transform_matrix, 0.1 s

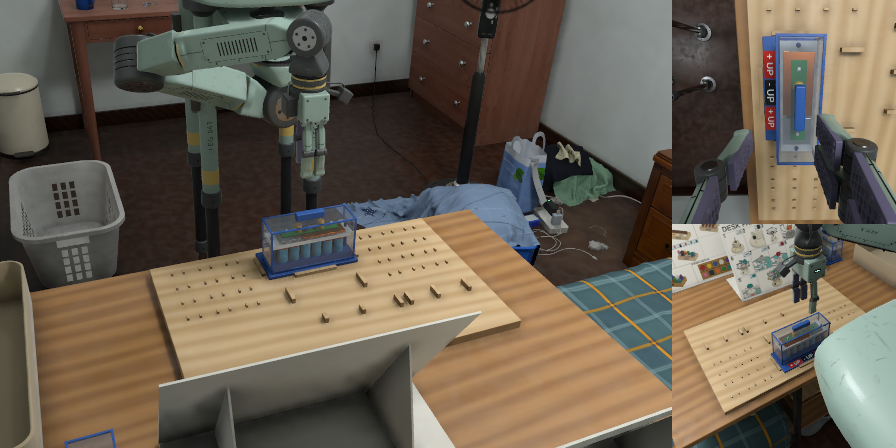R 562 -31 240, 1 0 -100, 100 5 1, 50. Base. Camera 1686 -408 833, -79 31 -53, 34 94 4
matrix: -0.045 0.999 0.011 0.562 0.999 0.045 -0.002 -0.031 -0.002 0.011 -1.000 0.240; gripper: 0.050
base: 0.000 0.000 0.000

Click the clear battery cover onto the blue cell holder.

matrix: -0.045 0.999 0.006 0.537 0.999 0.045 -0.003 -0.033 -0.003 0.006 -1.000 0.269
